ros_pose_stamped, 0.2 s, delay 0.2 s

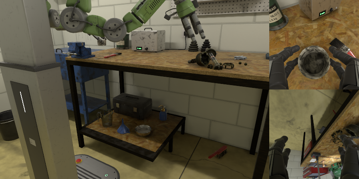R 322 -565 889, 23 -35 -91, 90 42 7, 126, tips 18 -74 147, 18 74 147, -18 74 147, -18 -74 147. L 746 354 823, 57 -42 -71, -60 -80 0, 72, tips 18 44 147, 18 -44 147, -18 -45 147, -18 45 147. Camera -532 -799 942, 79 52 -33, 54 -84 -3
right_pose: {position: {x: 0.3220, y: -0.5649, z: 0.8888}, orientation: {x: 0.530, y: 0.820, z: -0.087, w: 0.199}}
right_gripper: {position: 0.1261}
right_thumb: {thumb_x: 0.0184, thumb_y: -0.0739, thumb_z: 0.1467}
right_index: {index_x: 0.0184, index_y: 0.0737, index_z: 0.1467}
right_middle: {middle_x: -0.0184, middle_y: 0.0737, middle_z: 0.1467}
right_ring: {ring_x: -0.0184, ring_y: -0.0737, ring_z: 0.1467}
left_pose: {position: {x: 0.7460, y: 0.3535, z: 0.8230}, orientation: {x: 0.877, y: -0.291, z: 0.364, w: 0.120}}
left_gripper: {position: 0.0719}
left_thumb: {thumb_x: 0.0184, thumb_y: 0.0441, thumb_z: 0.1468}
left_index: {index_x: 0.0184, index_y: -0.0438, index_z: 0.1468}
left_middle: {middle_x: -0.0184, middle_y: -0.0448, middle_z: 0.1468}
left_ring: {ring_x: -0.0184, ring_y: 0.0448, ring_z: 0.1468}

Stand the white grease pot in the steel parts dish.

right_pose: {position: {x: 0.3221, y: -0.5649, z: 0.8887}, orientation: {x: 0.530, y: 0.820, z: -0.087, w: 0.199}}
right_thumb: {thumb_x: 0.0184, thumb_y: -0.0738, thumb_z: 0.1467}
right_ring: {ring_x: -0.0184, ring_y: -0.0736, ring_z: 0.1467}
left_pose: {position: {x: 0.7343, y: 0.3154, z: 0.8247}, orientation: {x: 0.870, y: -0.312, z: 0.360, w: 0.129}}
left_gripper: {position: 0.0723}
left_thumb: {thumb_x: 0.0184, thumb_y: 0.0439, thumb_z: 0.1468}
left_index: {index_x: 0.0184, index_y: -0.0437, index_z: 0.1468}
left_middle: {middle_x: -0.0184, middle_y: -0.0418, middle_z: 0.1468}
left_ring: {ring_x: -0.0184, ring_y: 0.0418, ring_z: 0.1468}
